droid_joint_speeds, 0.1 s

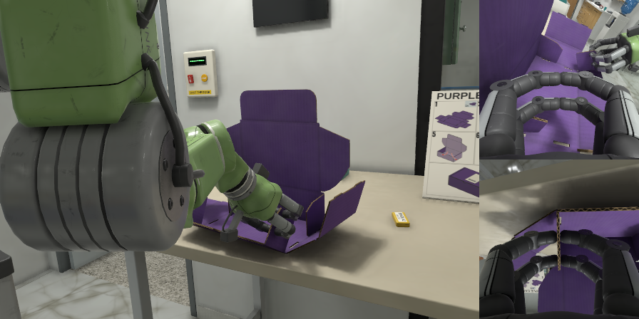R joints -31 -54 40 102 -13 -61 -29, 396 -120 65, 71 -3 -70, 4 100 0, 0, tips 19 -8 131, 18 8 131, -18 8 131, -18 -8 131. L joints 14 4 46 21 110 -122 39, 500 64 102, -3 -95 -30, -94 -7 33, 0, tips 19 6 127, 18 -4 127, -18 -4 126, -18 7 127. Torso joints 774. Base. Camera -179 -495 352, 76 61 -22, 62 -78 -6

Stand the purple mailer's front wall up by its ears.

[0.11, 0.09, 0.21, -0.10, 0.43, -0.45, -0.15, 1.00, 0.000, 0.056, -0.037, 0.000, -0.079, -0.053, 0.000, -0.089, -0.053, 0.000, 0.090, -0.048, 0.00, 0.02, -0.02, -0.01, 0.00, 0.00, -0.01, 1.00, 0.008, 0.041, 0.021, 0.000, -0.060, 0.031, 0.000, -0.050, 0.031, 0.000, 0.060, 0.031, 0.000, 0.000, 0.000, 0.00]
